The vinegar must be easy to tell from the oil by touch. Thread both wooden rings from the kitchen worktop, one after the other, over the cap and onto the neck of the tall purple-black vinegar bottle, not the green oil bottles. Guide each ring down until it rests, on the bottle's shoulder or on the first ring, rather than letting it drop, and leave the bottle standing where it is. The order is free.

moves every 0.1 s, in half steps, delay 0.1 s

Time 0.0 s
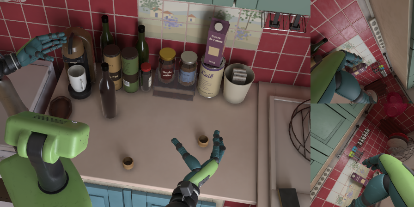C551 R530730404477493597597504524096t515488623i521606624m504606625r487607622l472604602e543795298 L419745502598485483483499401096t515512623i521394624m504394625r487393622l472396602e381836477

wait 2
Li501500500r500511501l500502501
Li502500500m501500500r500542494l502524507
Li502500500m502500500r502563467l506554496
Lr503551448l507561468
Ll505539455
Ll501511465
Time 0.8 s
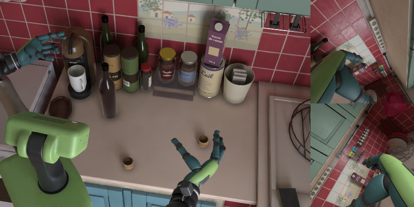C551 R530730404477493597597504524096t515488623i521606624m504606625r487607622l472604602e543795298 L419745502598485483483499401096t515512623i523395624m506394625r489457591l477450598e381836477

Ll500499483
Li501502501r500500495
L504514501502502502500t500494501i501508501m500506500l501500497
L510534500503504509500t500489501m500512500
L518558501506508513500t500492501i500505500m500512500
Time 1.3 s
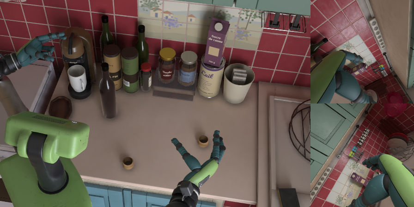C551 R530730404477493597597504524096t515488623i521606624m504606625r487607622l472604602e543795298 L420746502598486483482499402096t515511623i524398625m506395625r490460567l479461560e381837476

L524580500509512518500t500494500i500504500m500505500
L529594499509514520500t500496500i500502500
L531596495508514522500t500486501i499507501m500505500r500499498l500500498
L534594492509514520500t500497500i500501500m500502500r500499499l500500499e526532442
L535594488509516520500t500502500i500501500m500501500l500500501e529530440
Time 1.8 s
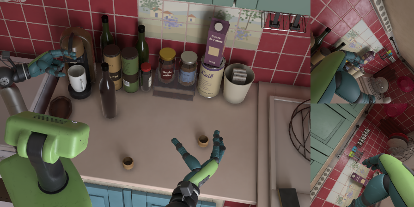C551 R530730404477493597597504524096t515488623i521606624m504606625r487607622l472604602e543795299 L426768501596504472472503404077t515498625i524406626m506406625r490460566l479461559e387847462

L537594484509516520500r500500501l500500501e523526439
L540594482511514520500e510522433
L540592478511514520500e471514422
L541592477510514522500e443504417
L541590475510512522500e464502427
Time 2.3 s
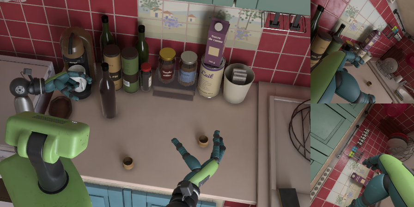C551 R530730404477493597597504524096t515488623i521606624m504606625r487607622l472604602e543795299 L437795496588523459457505410077t515499625i524407626m506407625r490460566l479461560e390853443

L544590471511510520500e487502435
L546588469513510520500e464494435
L544588467513510520500e431480441
L542588467512508522500e417470453
L543586465512506522500e418464468
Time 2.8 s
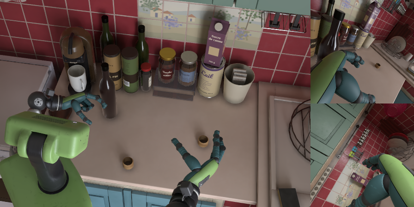C551 R530730404477493597597504524096t515488623i521606624m504606625r487607622l472604602e543795299 L448820488577544454446505416077t515499625i524407626m506407625r490460566l479461560e378852425

L543584461512504522500e422460481
L546584459514502525500e428460496
L546580457514500527500e441464510
L542578455514498527500e463478512
L535566461512498524500e496496499
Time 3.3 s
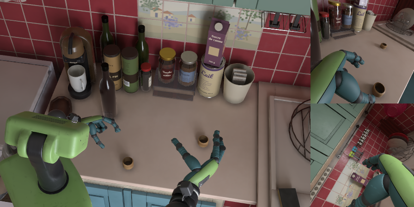C551 R530730404477493597597504524096t515488623i521606624m504606625r487607622l472604602e543795298 L460844477563565458442503418078t515499625i524407626m506407625r490460566l479461560e358842421

L527548472509500520500e510506500
L517526487506500513500e507504507
L505512495
hold
hold
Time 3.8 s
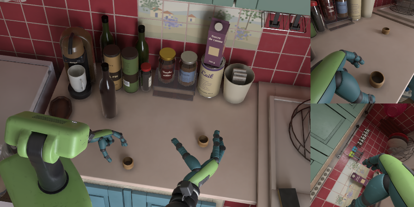C551 R530730404477493597597504524096t515488623i521606624m504606625r487607622l472604602e543795299 L466856470553577463443500418078t515499625i524407626m506407625r490460566l479461560e358842422

L502502500i500499500
L515514494t500496500i500504500m500505500
L528528489e511508504
L537538484t500496500m500505500e510506512
L542540483t500496500i500504500m500505500e519512505
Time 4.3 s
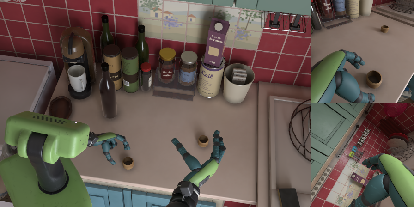C551 R530730404477493597597504524096t515488623i521606624m504606625r487607622l472604602e543795299 L470860469552577463443500418071t515496625i524410626m506411625r490460566l479461560e360843422

L535534484t500496500m500505500e517510505
L524524488t500496500i500504500m501505500e506504515
L513514496t500496500i500504500m501505500e500500514
Lt500496500i500504500m500505500e499500506
Lt500496500i500504500m500505500
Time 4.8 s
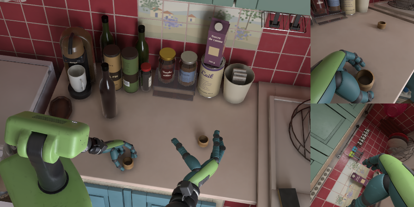C551 R530730404477493597597504524096t515488623i521606624m504606625r487607622l472604602e543795299 L477867466553577463443500418059t515491625i524416626m507419625r490460566l479461560e362845425

Lt500496500i500504500m500505500
Lt500496500i500505500m500505500
Lt500496500i500505500m500505500
Lt500496500i500505500m500505500
Lt500496500i500506500m500505500
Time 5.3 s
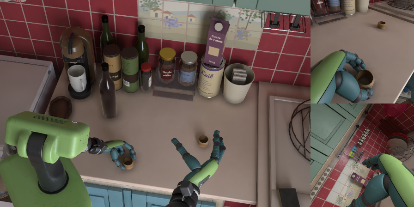C551 R530730404477493597597504524096t515488623i521606624m504606625r487607622l472604602e543795298 L477867466553577463443500418045t515485625i524423626m506427625r490460566l479461560e362845425

Lt500496500i500506500m500505500
Lt500501500i500506500m500501500
Li500506500
Lt500495499i500502499m500503499
Lt501488499i500502499m500505499r500500498l500500498
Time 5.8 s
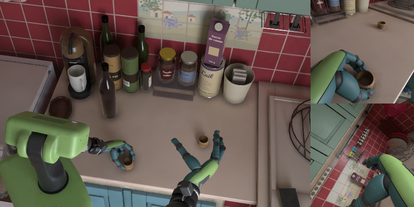C551 R530730404477493597597504524096t515488623i521606624m504606625r487607622l472604602e543795298 L477867466553577463443500418041t515486625i524430626m506430626r490460566l479461560e362845425

Lm500505499r500500497l501500497
L500496500t500491499m500504499
L503478505t500493499r500500497l501500497
L506454511r500500497
L513434529t500494499l500500498
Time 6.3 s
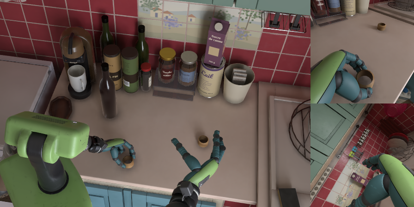C551 R530730404477493597597504524096t515488623i521606624m504606625r487607622l472604602e543795298 L477864466553577463443500418039t515483625i524429625m507430626r490460562l479461556e363845426

L520420546r500499498l500499498
L525416557
L522414561m500504499l500499499
L516414562r499499499
L512410559500498500500
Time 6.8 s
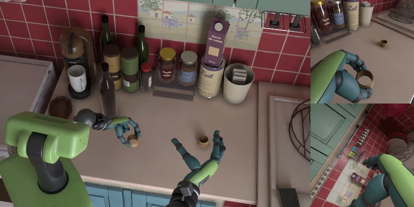C551 R530730404477493597597504524096t515488623i521606624m504606625r487607622l472604602e543795298 L483842480552577463442500418039t515483624i524429625m507430626r491459560l479460554e373848445

L505408554500496498500
L497406550500494498500
L488406545500494500500
L483404540500494500500
L474402534498492500500
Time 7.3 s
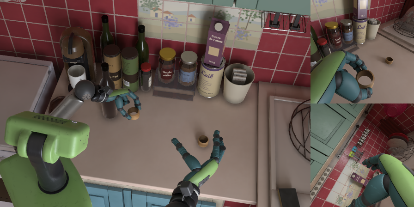C551 R530730404477493597597504524096t515488623i521606624m504606625r487607622l472604602e543795299 L482816494554577466446500416039t515483624i524429625m507430626r490458559l479460554e385843469

L466404531498490500500
L456406529500488500500
L451412528500486500500e477434561
L442414529500484500500e445422558
L434424529500482500500e428418542
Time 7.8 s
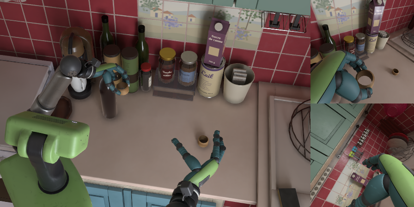C551 R530730404477493597597504524096t515488623i521606624m504606625r487607622l472604602e543795298 L471791502558577472456500410039t515483624i524429625m507430626r490458559l479460554e387828488

L428434532500478500500e429432522
L422446539500476498500e438452506
L419468549500474500500e445476487
L421492559500472500500e457498476
L430514567500472500500e476522472
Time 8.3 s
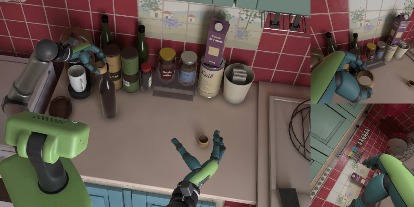C551 R530730404477493597597504524096t515488623i521606624m504606625r487607622l472604602e543795298 L450777514563577486478500403039t515483624i524429625m507430626r490458559l479460554e369812493

L439528569500474500500e489532470
L457528560500478502500
L472522544500482502500
L488512524
L497506508
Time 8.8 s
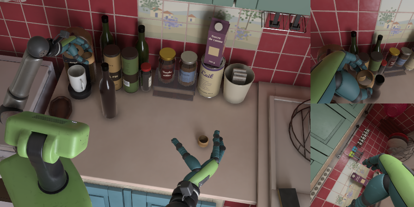C551 R530730404477493597597504524096t515488623i521606624m504606625r487607622l472604602e543795298 L437782530564577498498499400039t515483624i524429625m507430626r490458559l479460554e365818486

hold
L500500500
L504500501
L522500502502500502500
L542498503501500506500
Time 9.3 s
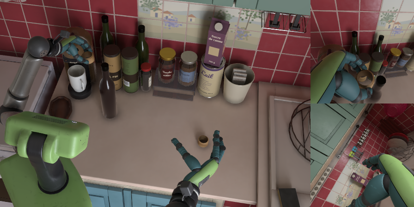C551 R530730404477493597597504524096t515488623i521606624m504606625r487607622l472604602e543795299 L438783531564577499498500400039t515483624i524429625m507430626r490458559l479460554e365819486

L552498503501500506500
L552502503501498506500
L544508502501500506500
L534512502501500504500
L522520502
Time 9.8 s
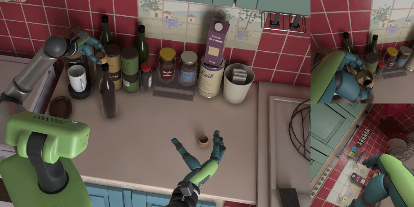C551 R530730404477493597597504524096t515488623i521606624m504606625r487607622l472604602e543795299 L451784531559581499498501400039t515483624i524429625m507430626r490458559l479460554e365809493

L512528502
L504534501
L500538500
L500544500
L500550500
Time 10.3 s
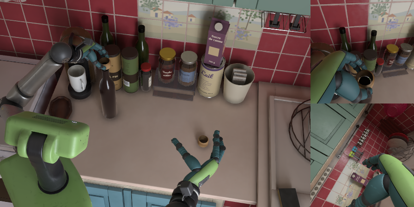C551 R530730404477493597597504524096t515488623i521606624m504606625r487607622l472604602e543795299 L453793532559581500498501400039t515483624i524429625m507430626r490458559l479460554e365813490

L500554500e489530468
L500554500500500502500
L500546500
L500536500
L498528500
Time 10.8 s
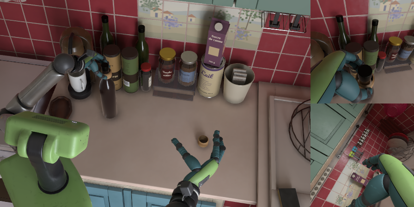C551 R530730404477493597597504524096t515488623i521606624m504606625r487607622l472604602e543795298 L453806532559581499498501400039t515483624i524429625m507430626r490458559l479460554e363821482

L500520500
L500510500t501494499i499503499m499505498
hold
hold
hold
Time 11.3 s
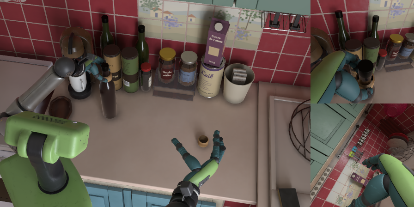C551 R530730404477493597597504524096t515488623i521606624m504606625r487607622l472604602e543795298 L453810531559581499498501400039t517484624i524429625m506431625r490458559l479460554e362824479

hold
hold
hold
L500500500t499496500i500501500m500501500
L500500500500498500500t499500500i500500501m500500501
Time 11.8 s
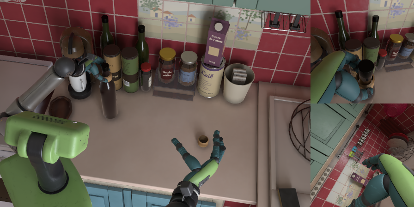C551 R530730404477493597597504524096t515488623i521606624m504606625r487607622l472604602e543795298 L453810531559581499498500400039t517484624i524430625m506431625r490458559l479460554e362824479

Lt500501500i500499500m500499500
Lt500502500i500498500m500498500
Lt500502500i500497500m500497500
Lt500503500i500497500m500497500
Lt499507500i500490500m500488500r500500502l500500502
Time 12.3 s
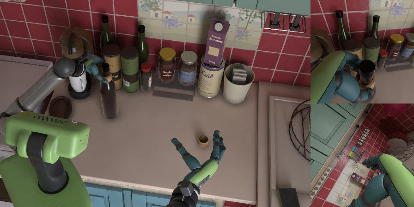C551 R530730404477493597597504524096t515488623i521606624m504606625r487607622l472604602e543795299 L453810531559581500499500400045t517487624i524427625m506428625r490458559l479460554e362824479

Lt499511500i500485500m500483500r500500503l500500503
Lt499513500i500483500m500481500r500499503l500500503
Lt499508500r500500502
Lt499502500r500500502l500500502
Li500498500
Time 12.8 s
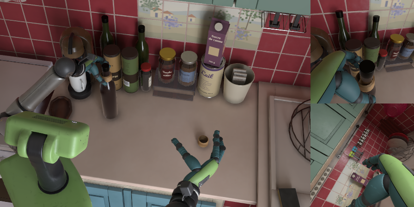C551 R530730404477493597597504524096t515488623i521606624m504606625r487607622l472604602e543795299 L453810531559581500499500400078t516501624i524408625m506407626r490458563l478460557e362824479

Lr500500502
hold
Lr500501501l501501501
Lr500501501
hold
Lr500501501
Ll500500501e515516496
Le530530493
Le534532492
L500490500
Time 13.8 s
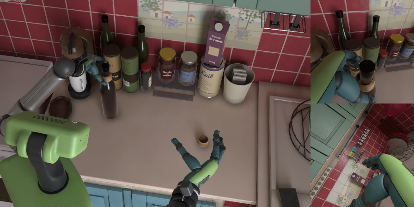C551 R530730404477493597597504524096t515488623i521606624m504606625r487607622l472604602e543795299 L453810532559581500499501400078t515499624i524407625m506407625r490460566l479461560e366827478

L500472500500502500500e499482520
L500446500e498462538
L500422500e507450554
L515408496e515432567
L534406490e516414574
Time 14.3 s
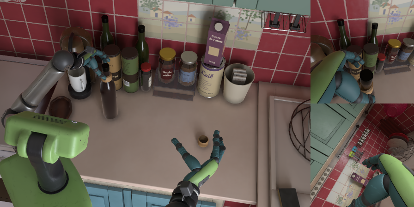C551 R530730404477493597597504524096t515488623i521606624m504606625r487607622l472604602e543795299 L453798531559581500498501400078t515499624i524407625m506407625r490460566l478461560e369822486

L560422482e516402572
L582450473500502498500e514394561
L593484469e520414546
L595514468e545456536
L593538467e565504523
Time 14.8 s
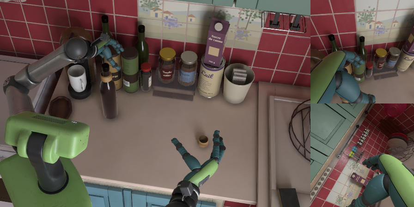C551 R530730404477493597597504524096t515488623i521606624m504606625r487607622l472604602e543795299 L470782526558581499498501400078t515499624i524407625m506407625r490460566l478461560e373796503

L589554465498504498500
L583566466499504496500
L577570467501504496500
L574574468
L572576468500502498500
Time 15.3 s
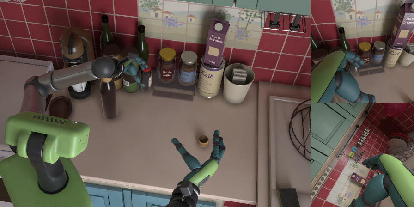C551 R530730404477493597597504524096t515488623i521606624m504606625r487607622l472604602e543795299 L494797516560580498495500400078t515499624i524407625m506407625r490460566l478461560e392804506

L568578469499504496500
L566580469499504496500
L566580471501504496500
L566580469501504496500e537542472
L564580470499504496500e535538472
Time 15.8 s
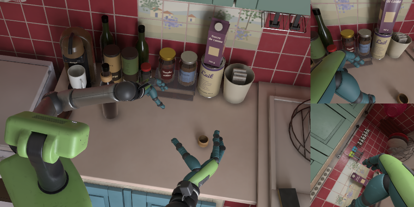C551 R530730404477493597597504524096t515488623i521606624m504606625r487607622l472604602e543795299 L513818508563578495492500400078t515499624i524407625m506407625r490460566l478461560e405819499

L564578470499504496500e538538468
L566578471501504496500e538538466
L566578471501506494500e539536464
L563578474499506494500e537532464
L561578478499504496500e536528466
